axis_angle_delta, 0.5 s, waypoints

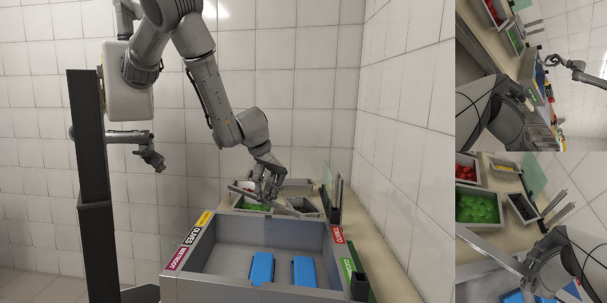R 353 -547 182, -21 -3 -98, 97 13 -21, 14, tips 16 34 134, 25 64 135, 7 64 134, -11 46 60. L 99 -17 214, -55 -80 24, -68 59 43, 104, tips 9 10 133, 25 -112 135, 6 -113 135, -11 -113 131. Base. Camera -68 -1235 490, 40 89 -21, 91 -41 -1

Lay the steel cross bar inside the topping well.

right position: -4.3 -6.1 0.3; rotation: 0.03 0.16 -0.99 34.8; gripper: 0.0; thumb: -0.1 1.9 -0.7; index: -0.2 -1.1 -0.4; middle: -0.1 -0.8 -0.4; ring: 0.0 -0.1 0.1
left position: 0.0 0.0 0.0; thumb: 0.0 0.0 0.0; index: 0.0 0.0 0.0; middle: 0.0 0.0 0.0
base: 0.0 0.0 0.0
